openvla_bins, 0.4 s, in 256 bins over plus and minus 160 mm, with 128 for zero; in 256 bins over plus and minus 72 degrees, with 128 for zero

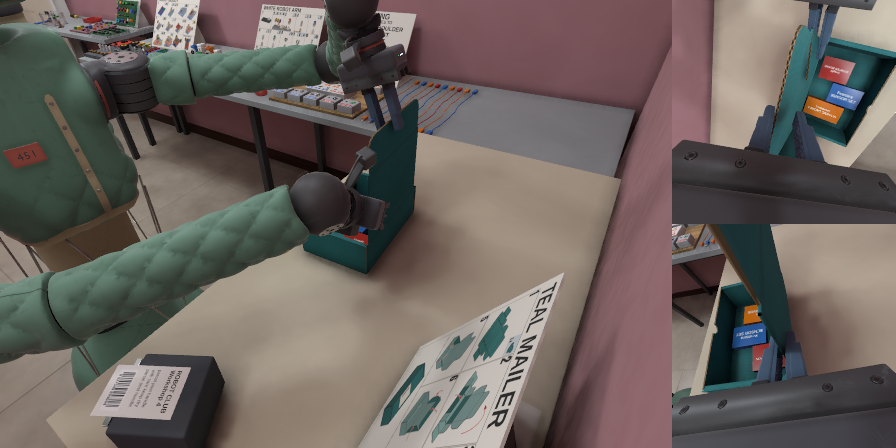R 67 -26 734, 43 1 90, 87 26 -42, 6. L 95 -179 704, 35 83 43, -78 0 63, 24. Base. Camera 586, -6 -78 -62

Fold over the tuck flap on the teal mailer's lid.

127 128 127 128 128 128 0 115 130 138 118 138 116 0 128 128 128
